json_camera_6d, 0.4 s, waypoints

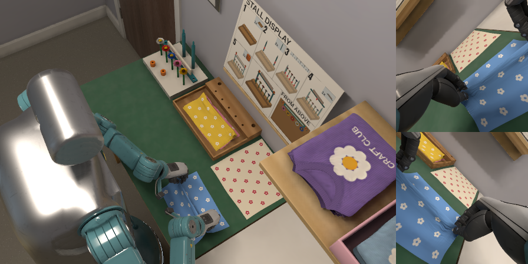R 31 327 1360, -2 51 86, 84 -45 29, 0, tips 17 37 124, 21 49 125, 5 45 125. L -73 181 1445, -2 51 86, -84 45 -29, 0, tips 15 -45 122, 23 -55 125, 5 -53 124. Base. Camera 1399, 2 -51 -86
{"right": {"position": [0.031, 0.327, 1.360], "rotation": [-0.535, -0.731, 0.423, 0.844, -0.450, 0.291], "gripper": 0.000, "thumb": [0.017, 0.037, 0.124], "index": [0.021, 0.049, 0.125], "middle": [0.005, 0.045, 0.125]}, "left": {"position": [-0.073, 0.181, 1.445], "rotation": [0.535, 0.733, -0.420, -0.844, 0.453, -0.286], "gripper": 0.000, "thumb": [0.015, -0.045, 0.122], "index": [0.023, -0.055, 0.125], "middle": [0.005, -0.053, 0.124]}, "base": [0.000, 0.000, 0.000]}

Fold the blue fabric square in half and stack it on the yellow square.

{"right": {"position": [0.037, 0.309, 1.340], "rotation": [-0.535, -0.731, 0.424, 0.844, -0.449, 0.292], "gripper": 0.000, "thumb": [0.020, 0.070, 0.107], "index": [0.018, 0.027, 0.113], "middle": [0.005, 0.035, 0.118]}, "left": {"position": [-0.067, 0.163, 1.424], "rotation": [0.536, 0.733, -0.418, -0.844, 0.453, -0.287], "gripper": 0.000, "thumb": [0.020, -0.073, 0.107], "index": [0.019, -0.033, 0.114], "middle": [0.004, -0.044, 0.119]}, "base": [0.000, 0.000, 0.000]}
